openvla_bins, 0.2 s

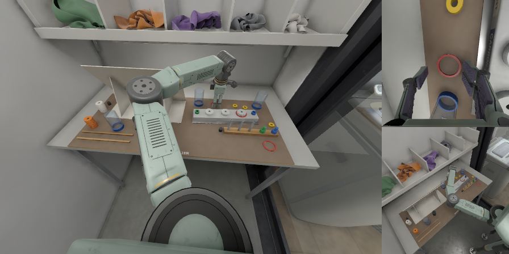R 148 -159 750, 2 45 89, -8 89 -45, 70. Base. Head 5 49. Camera 1305, 0 -66 -75

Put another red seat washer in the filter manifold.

128 130 130 114 127 130 150 128 128 128 128 128
